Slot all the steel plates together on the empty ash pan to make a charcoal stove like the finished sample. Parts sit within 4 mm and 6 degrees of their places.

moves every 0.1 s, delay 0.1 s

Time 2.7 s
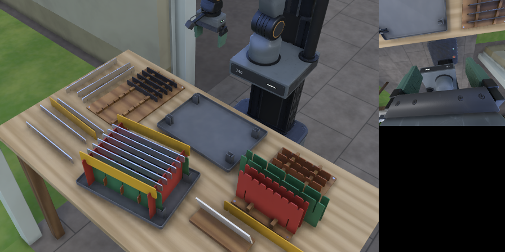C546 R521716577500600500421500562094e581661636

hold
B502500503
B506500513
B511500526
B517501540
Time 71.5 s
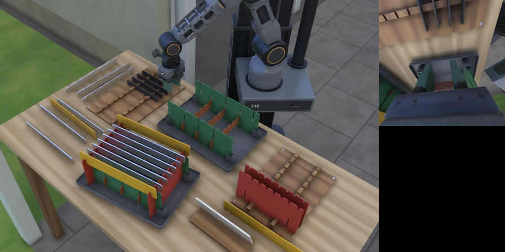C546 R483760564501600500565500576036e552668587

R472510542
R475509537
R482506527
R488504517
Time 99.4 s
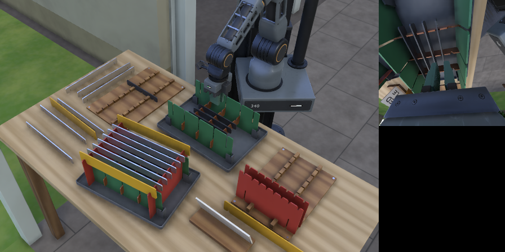C546 R526751532500600499565501576013e575662588

R461509525
R456511528
R454511529
R454511529
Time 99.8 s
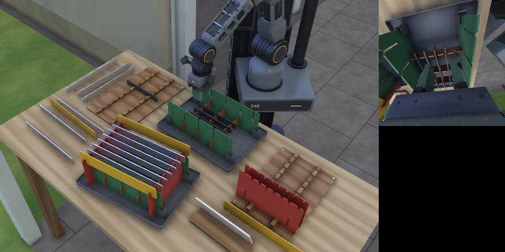C546 R510754542500600499565500576036e569663587

R454511529
R454511530
R454511530
R454511529
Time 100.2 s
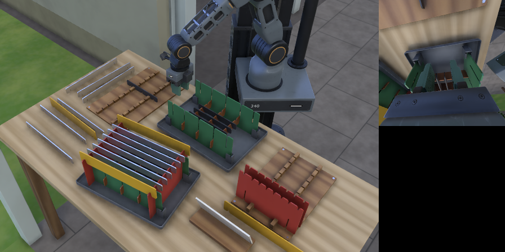C546 R490758555500600499565500576036e557666585

R454511529
R454511529
R458511526
R464510522
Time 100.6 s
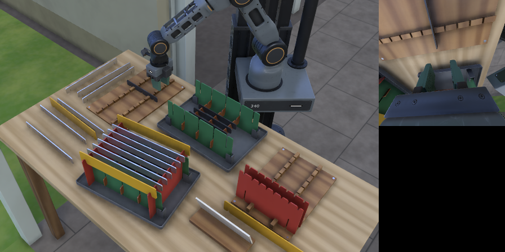C546 R471762567500600499565500576036e542672586

R473507517
R483504511
R492502505501500500500
hold
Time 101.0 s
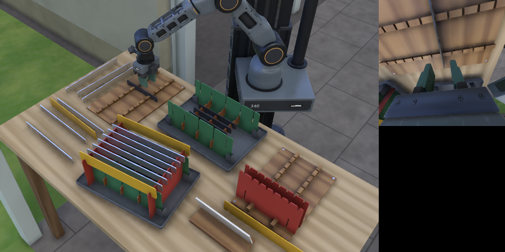C546 R459765575500600499565500576036e534678588

hold
hold
hold
R495504503500500500480
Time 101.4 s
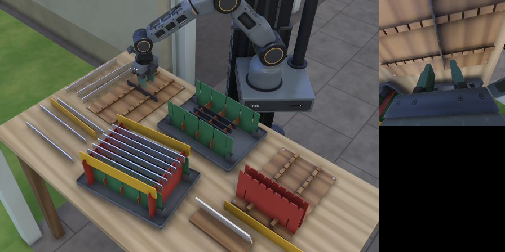C546 R458766575500600500565500576036e533679588

R490509507
R486517512
R485521513
R488522510500500501500
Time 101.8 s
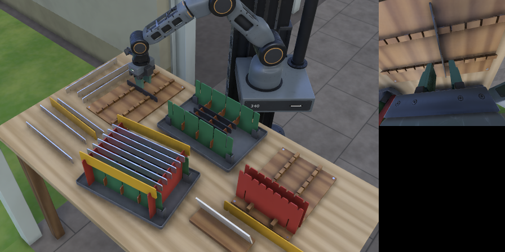C546 R454771579501600500565500576026e529682589

R493520505
R498517501
R500514500
R501507500
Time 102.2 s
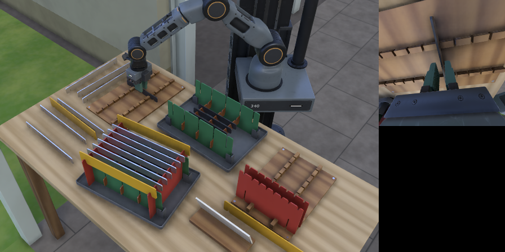C546 R451779581500600500565500576016e524687590

R501502500
R500500500
R500500500500500500484
hold
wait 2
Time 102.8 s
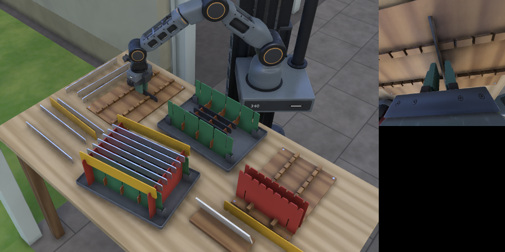C546 R451780581500600500565500576016e524687589

hold
hold
hold
hold
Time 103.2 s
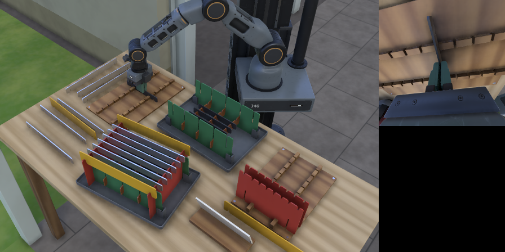C546 R451780581500600500565500576003e524687590

R499499500
R499495500
R500489500
R500485499
R500485499
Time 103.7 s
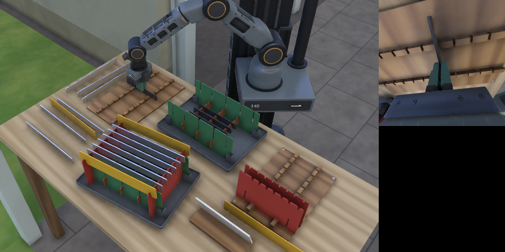C546 R451777581500600500565500576003e524687590

R500491500
R500497500
hold
hold
R506493497
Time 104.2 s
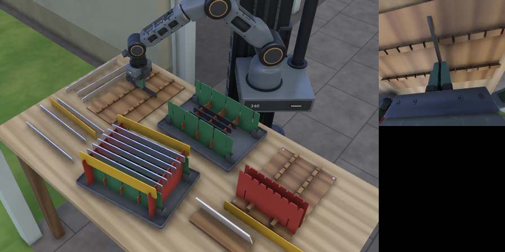C546 R451774581500600500565500576003e526685590

R512486494
R520476489
R527471485
R533468482
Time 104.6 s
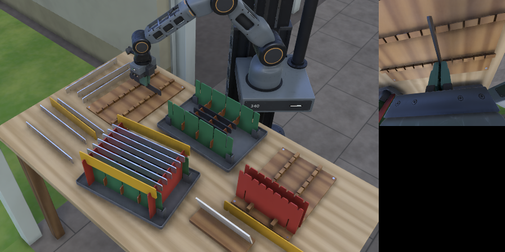C546 R458767578499600500565500576003e531681589

R536468480
R538471479
R539474479
R541478477
